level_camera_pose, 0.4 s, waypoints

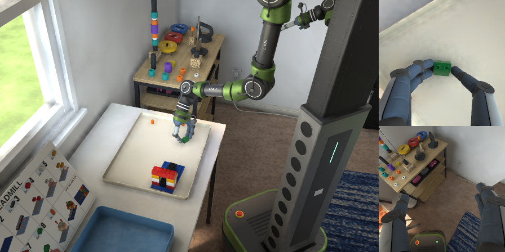R 552 804 1821, -33 69 65, 89 0 45, 126, tips 0 -75 146, 12 74 147, -12 74 147. L 18 1142 1318, 14 98 -10, -71 3 -70, 34, tips 0 26 146, 12 -24 147, -12 -26 146. Base. Camera 1166, 2 63 78, 100 -4 0
R638701705467569565589500545126t500500500i500500500m500500500 L505785579514598490429503430034t500500500i500500500m500500500 B500500500

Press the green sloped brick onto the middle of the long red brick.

L505785579514598490429503430014t500498499i500503500m500506501
